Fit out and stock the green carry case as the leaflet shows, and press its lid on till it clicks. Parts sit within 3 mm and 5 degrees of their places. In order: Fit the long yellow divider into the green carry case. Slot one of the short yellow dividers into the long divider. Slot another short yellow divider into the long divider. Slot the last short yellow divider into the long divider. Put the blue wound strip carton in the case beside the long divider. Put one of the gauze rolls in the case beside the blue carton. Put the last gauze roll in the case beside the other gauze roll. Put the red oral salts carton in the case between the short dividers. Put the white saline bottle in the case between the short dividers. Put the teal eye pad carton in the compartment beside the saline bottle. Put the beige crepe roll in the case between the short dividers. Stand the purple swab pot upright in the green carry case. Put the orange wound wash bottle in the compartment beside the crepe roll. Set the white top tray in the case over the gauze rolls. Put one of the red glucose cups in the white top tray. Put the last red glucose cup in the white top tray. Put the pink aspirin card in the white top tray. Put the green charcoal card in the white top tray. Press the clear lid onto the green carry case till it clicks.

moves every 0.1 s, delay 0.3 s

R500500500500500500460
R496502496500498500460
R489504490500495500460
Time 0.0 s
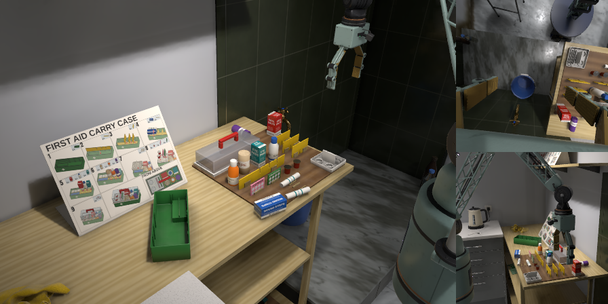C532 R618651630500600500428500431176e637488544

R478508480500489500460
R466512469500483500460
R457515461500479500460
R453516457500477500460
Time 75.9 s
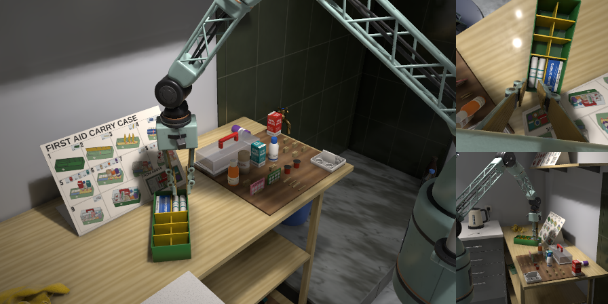C532 R460690502500600500401500487032e537516482

R535492550499492500500
R537495551499492499500
R536497551500492499500
R536497552501492499500
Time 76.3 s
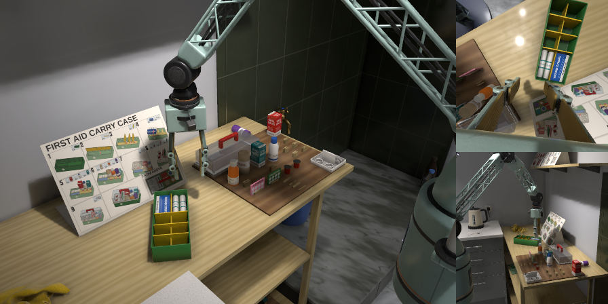C532 R468679513499600501402499481070e546508488

R536496551501492499500
R536498551501492498500
R537497552502492498500
R536497552502492499500
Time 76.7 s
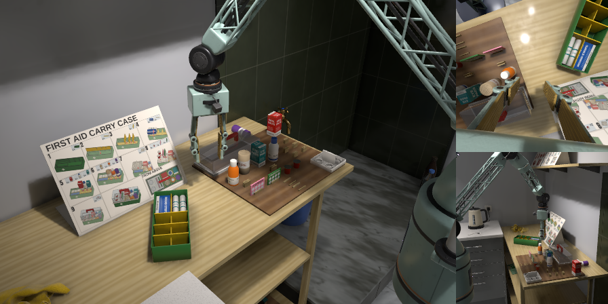C532 R483677535498600499405498469070e555504501

R537497551501492499500
R536497551501492499500
R536497551502492498500
R536496551502492498500
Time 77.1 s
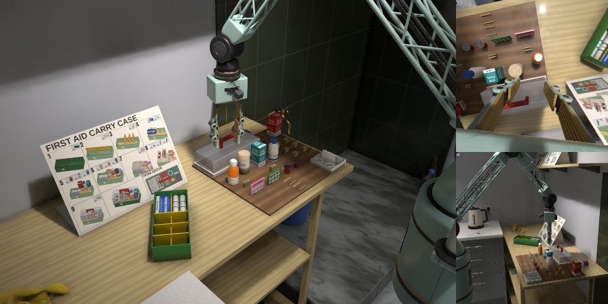C532 R497676554499600499409499459070e565503514

R535497551501492499500
R536498552501492499500
R537498552502492499500
R536497551502492499500
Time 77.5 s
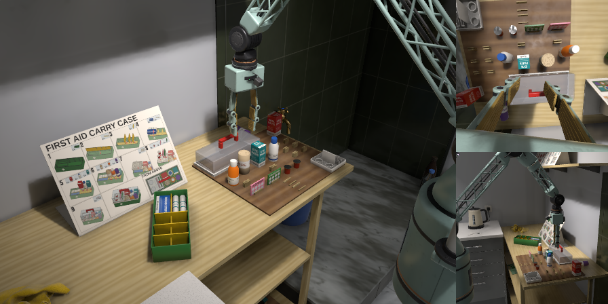C532 R514674579499600499416499446070e574503527

R536497551502492499500
R535498551502492499500
R534499549502492499500
R532499545502493499500
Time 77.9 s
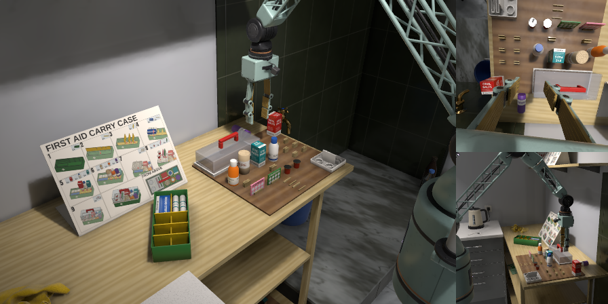C532 R529673601499600499423498436070e584505539

R525502536502494499500
R518506526501496499500
R510509515
R504510507502499499500
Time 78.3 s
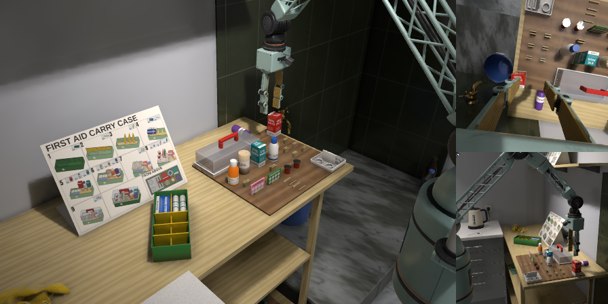C532 R544672622499600499431498427070e593509550

R500508501
R499505499
hold
R499501500
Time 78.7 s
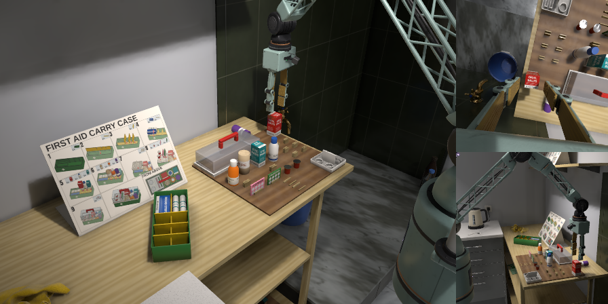C532 R549674630499600498434498425070e595512556

hold
R500501500
hold
hold
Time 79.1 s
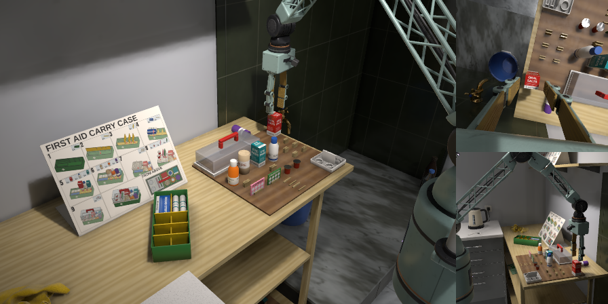C532 R549676630500600500434500425070e594513555

hold
R500506500
R499512500500501500500
R499517501
R500518500
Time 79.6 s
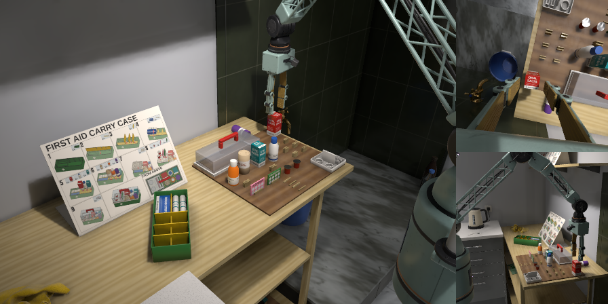C532 R549677630500600500434500425070e594513555

R500515500
R500511500500500500472
R500504500
hold
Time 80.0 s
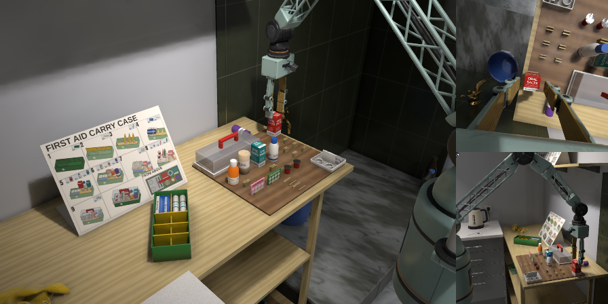C532 R548682630500600500434500425070e593516558

hold
hold
hold
R500499500
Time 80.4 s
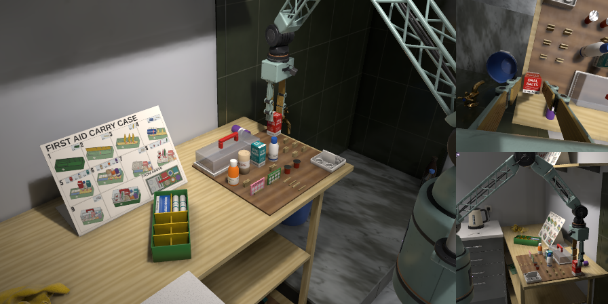C532 R548686630500600500434500425056e592518559

R500492500500500500496
R500480500
R500462499
R498449497500499500500
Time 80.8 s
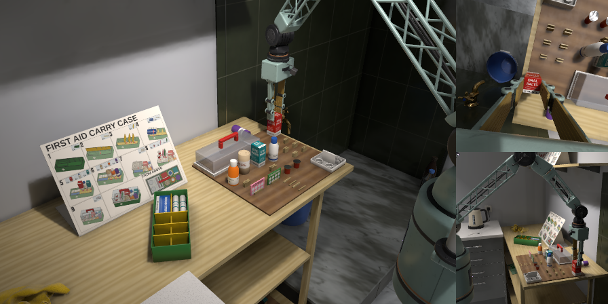C532 R548685630500600500434500425045e592518559

R493445487500498500500
R486451475499496499500
R477468461499494499500
R470483450498492499500
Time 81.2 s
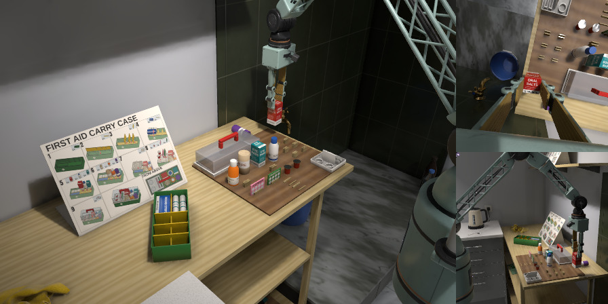C532 R548668629499600501434500424045e595509553

R466494444499491499500
R466498442499491500500
R467501442498491500500
R467500442497491501500
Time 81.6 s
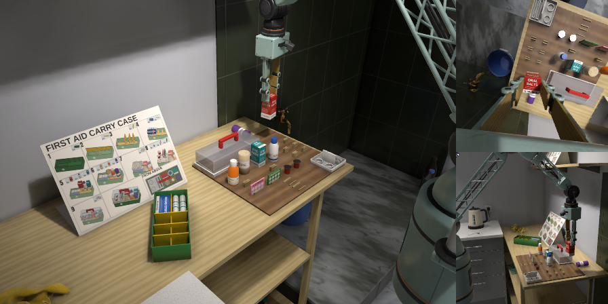C532 R538656611500600502442501419045e594498538

R466500442497491500500
R466500442498490500500
R466501442498490501500
R467500442498491501500
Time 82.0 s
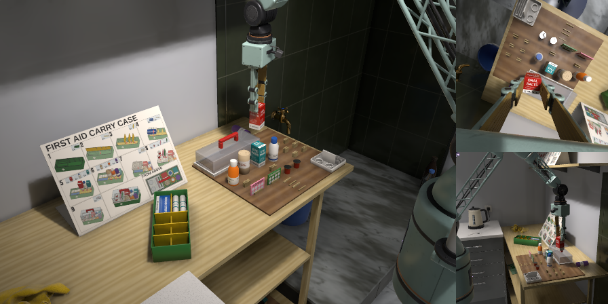C532 R524656587500600502453502412045e587493524

R467500442498491501500
R466501442498491501500
R466501443498491501500
R466501442497491500500
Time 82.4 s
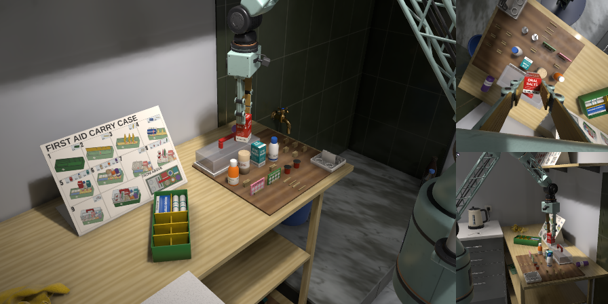C532 R510655562501600502466502406045e580491511

R467500442498491500500
R467500442498491501500
R467500442498491501500
R466501442498491501500
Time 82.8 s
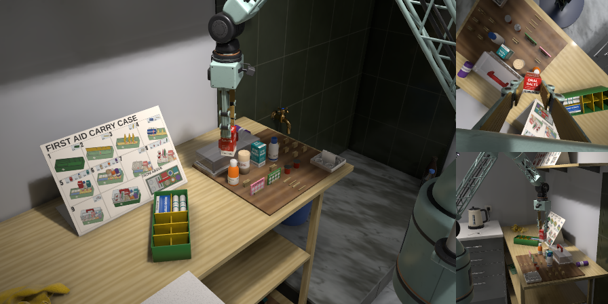C532 R496656537501600502478502402045e573490498

R466501443498491501500
R466501442498491501500
R466501442498490501500
R466502442498490501500
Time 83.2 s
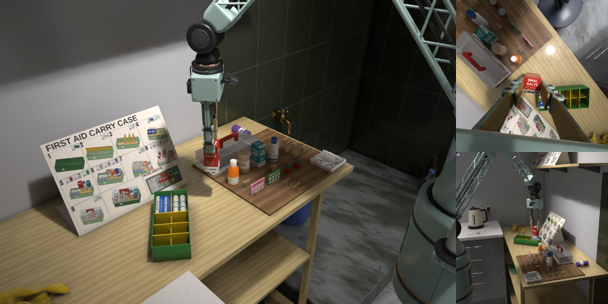C532 R483656513501600502492502400045e565491485

R468506445498491501500
R471512450498492501500
R478522463498494501500
R487528477498497502500
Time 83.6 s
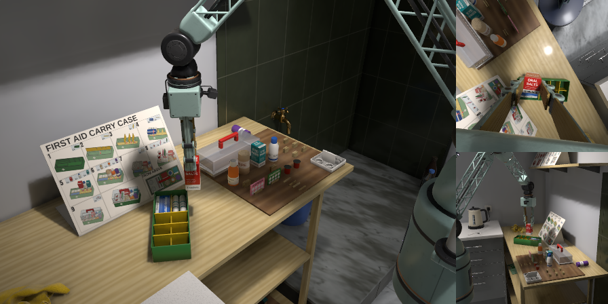C532 R469656488501600502506502400045e557494472

R493525490
R498516497
R500509500
R500506501
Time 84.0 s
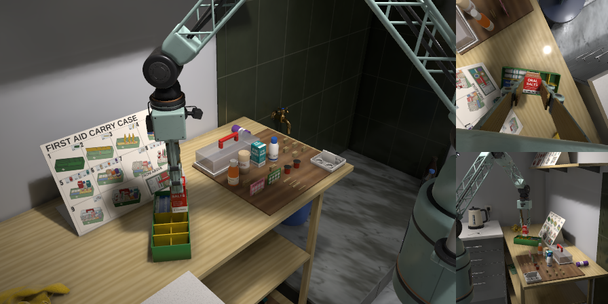C532 R461664475502600501512501401045e548501464

hold
R500501500
hold
R500501500
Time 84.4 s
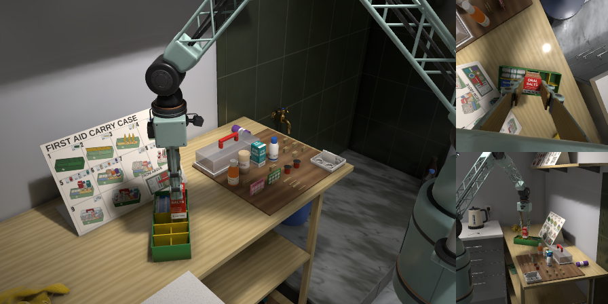C532 R461669474500600500512500401045e546503464

hold
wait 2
R499503499
R499507499
R500510500
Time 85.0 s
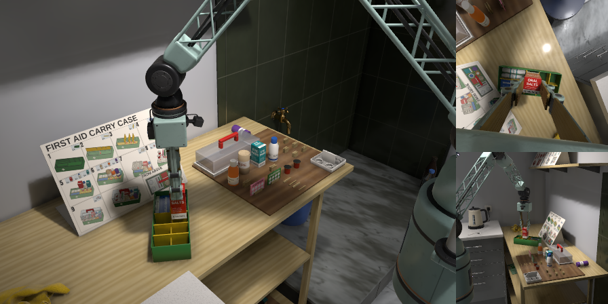C532 R461669474500600500513500401045e546503464

R501511500
R501514500
R501518500
R500522501
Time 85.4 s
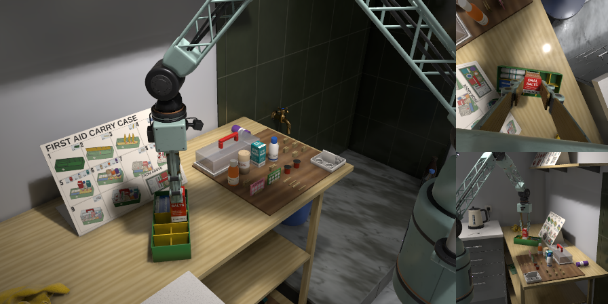C532 R461672474500600500513500401045e544505464

R500524500
R500520500
R500513500
R501505500
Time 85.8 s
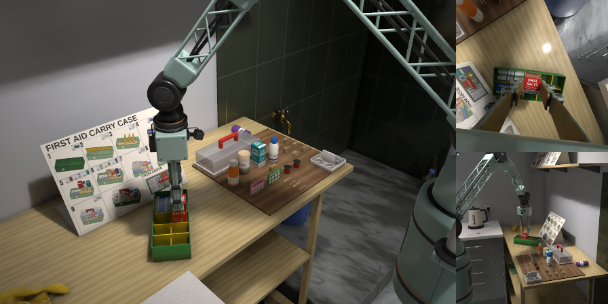C532 R461681474500600500513500401045e541508465

hold
R500500500
hold
hold
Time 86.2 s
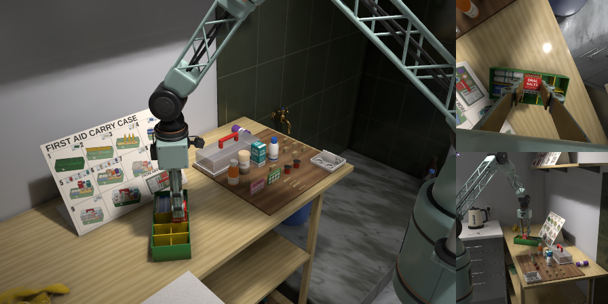C532 R461686474500600500513500401045e538512465

hold
R500500500500500500510
R500500500500500500509
hold
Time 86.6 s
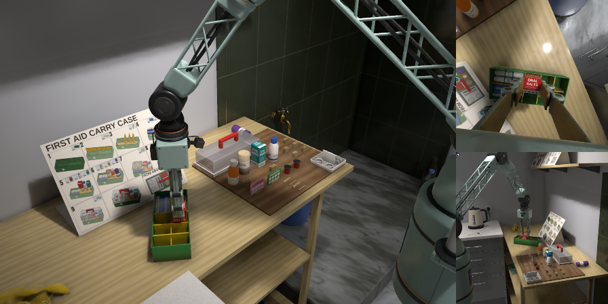C532 R461686474500600500513500401045e538512465

hold
R500496500
R500488500
R503481503
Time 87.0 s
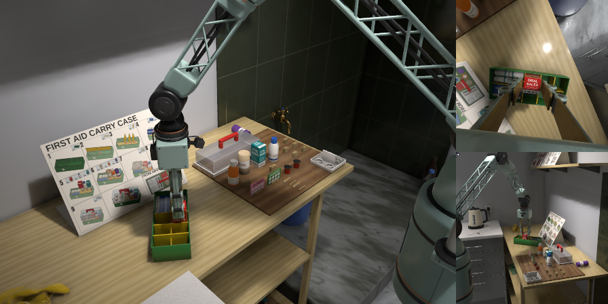C532 R461686474500600500512500401054e538512465

R508478509
R517481520500501500494
R528487534500502499500
R535492545500503499500
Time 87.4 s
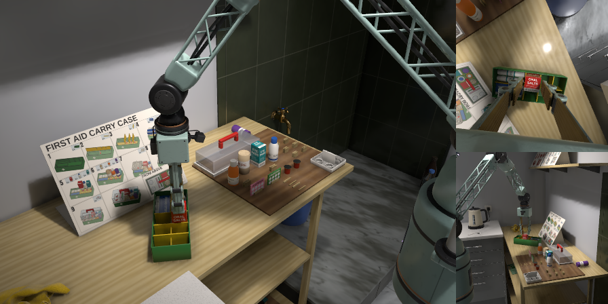C532 R461681474500600500513500401054e540509465

R539496549500504499500
R541497549500504499500
R541497549500503499500
R540497550501503498500
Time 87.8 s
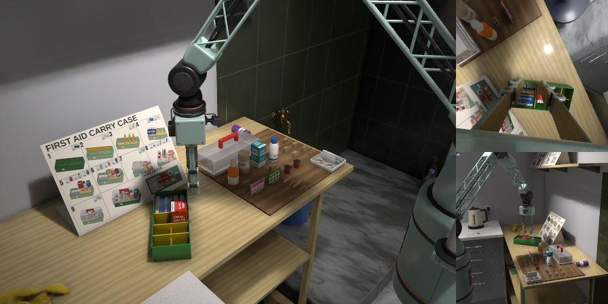C532 R472675488499600500510500401048e549502473

R540497549501503498500
R540498549501503498500
R541498550502504498500
R540498550502504498500
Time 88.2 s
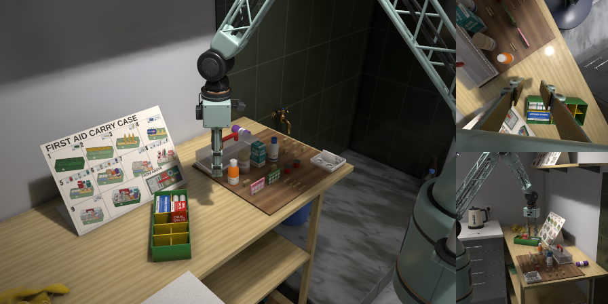C532 R491674512499600499504499400048e559496486

R540498549501503498500
R540497549501503499500
R541498549502504498500
R541498550502504498500
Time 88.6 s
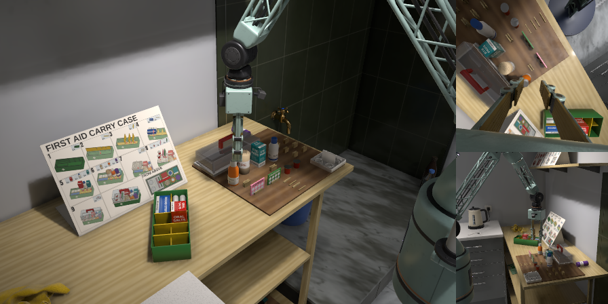C532 R508673533499600499499499400048e568493499

R540498550502503498500
R539498549502503498500
R536499545502503498500
R532501540501503499500
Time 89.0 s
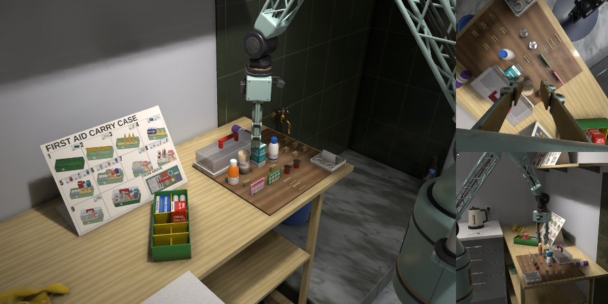C532 R525672554499600499494499400048e579491511

R526505532
R517508521502501498500
R507510510
R501508503
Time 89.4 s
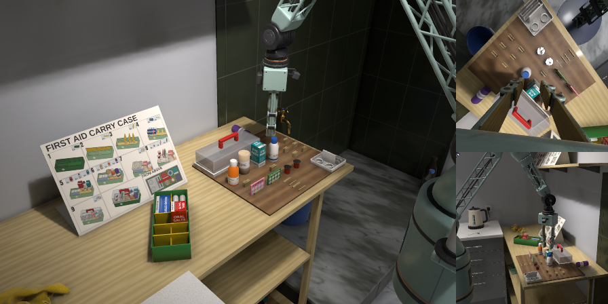C532 R538671571499600498490498400048e588492522

R500506500
R500504499
R500503500
hold
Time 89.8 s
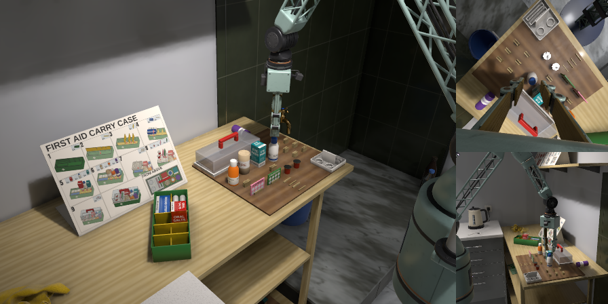C532 R543675577500600499489499401048e589494527

hold
hold
hold
hold
hold
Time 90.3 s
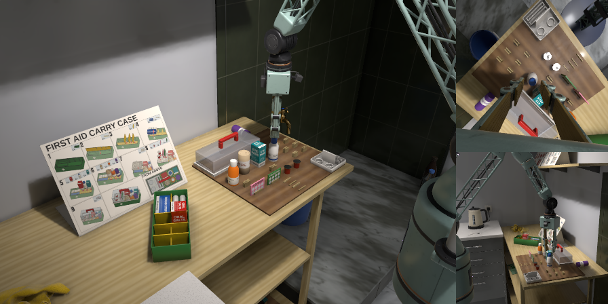C532 R543676577500600500489500401048e588495527

R500506500
R500511499
R500517500
R500518500
R499515500
R500510500500500500469
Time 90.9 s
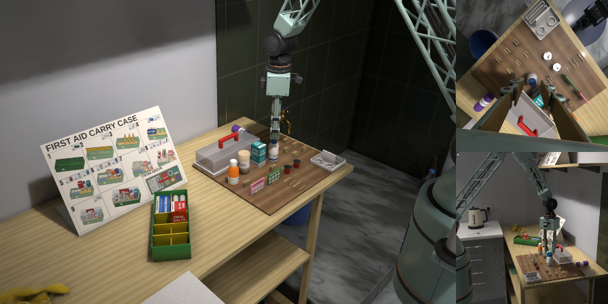C532 R543679577500600500489500401048e587496528

R500503500
R500501500
hold
R500500500
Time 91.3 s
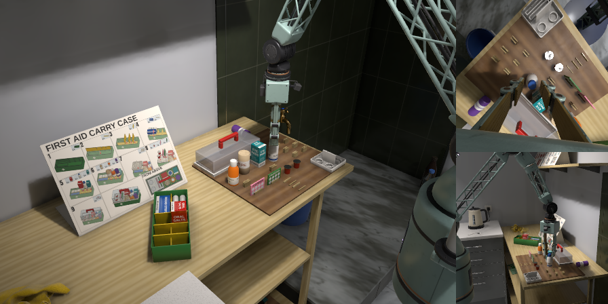C532 R543685576501600500489500401047e584500531

hold
R500498500500500501491
R500491500
R500480500
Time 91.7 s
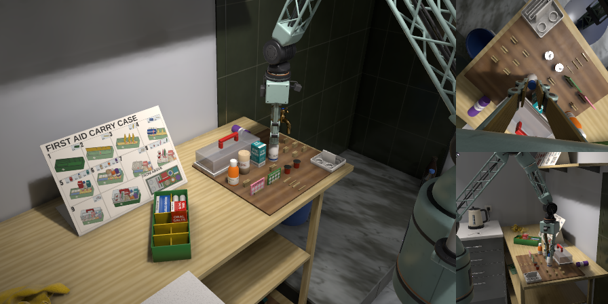C532 R543685576500600500489500401023e584500532

R500462500
R499448499500501499500
R494442492500503499500
R487446482499505499500
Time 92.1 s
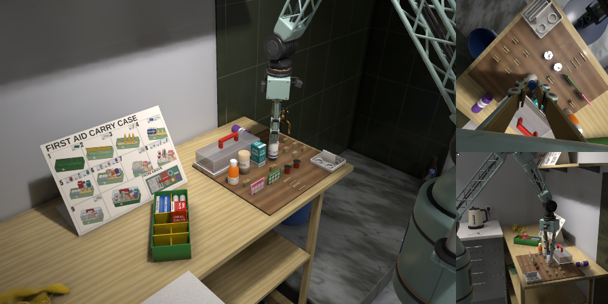C532 R543679576499600500489500401023e586497530

R477461468499509499500
R468477456499512499500
R462491448499514500500
R461497446499515500500
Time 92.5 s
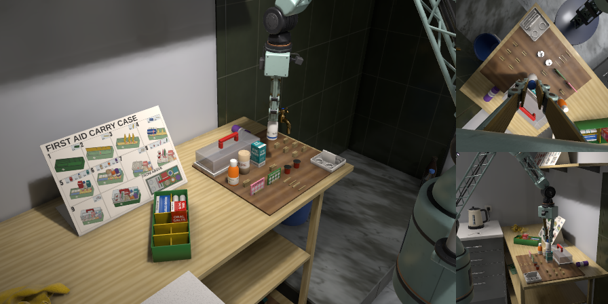C532 R540658573499600501485501401023e595485516

R461500446498516501500
R461501445497516501500
R461500445498516501500
R461500445498515502500
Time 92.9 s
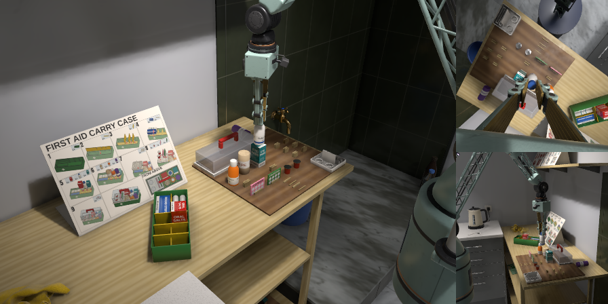C532 R524652550501600502463503407023e590482502

R461501445498515502500
R461501445498516502500
R460501445498516501500
R461501445498515501500
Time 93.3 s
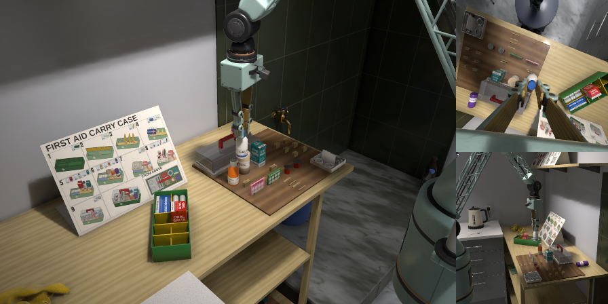C532 R508652526501600502442502419023e581482490

R461501445498515502500
R461501445498516502500
R461501445498516502500
R461501445498515501500
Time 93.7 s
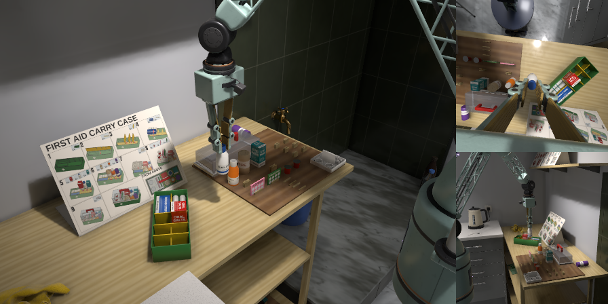C532 R491652503501600502425503434023e572485479

R462501446498515501500
R463503449498515502500
R469506457498512502500
R476509466498509502500
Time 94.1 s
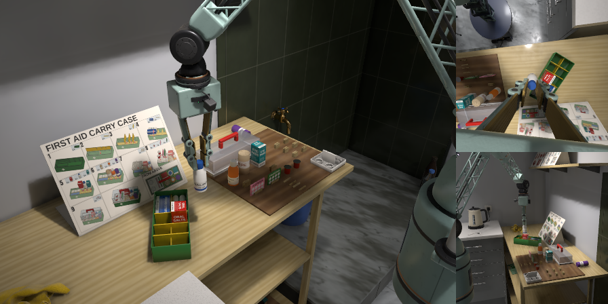C532 R477652483501600502413502451023e563489467

R485511480498506502500
R494512491
R499509498
R500505500
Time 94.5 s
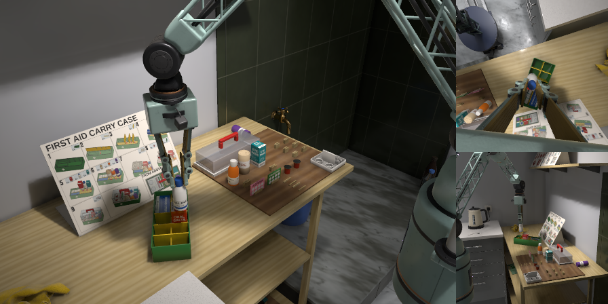C532 R464654463501600501405502469023e555495457

R500503500
R500502500
hold
R500500500
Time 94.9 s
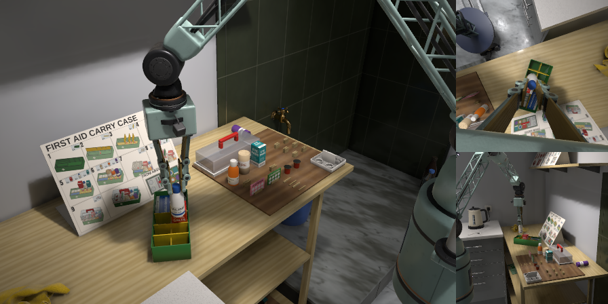C532 R463658462500600500405500470023e553497457

hold
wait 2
R500507499
R500515499
R499524500
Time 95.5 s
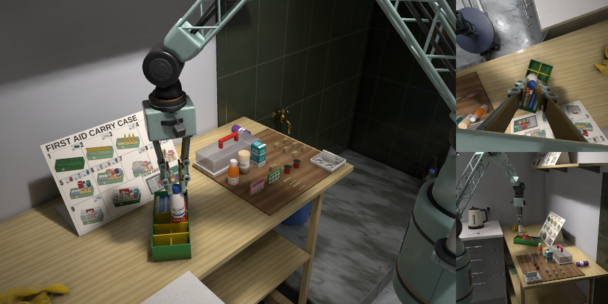C532 R463658462500600500405500470023e552497457

R500526500
R500524500
R501521500
R500520500
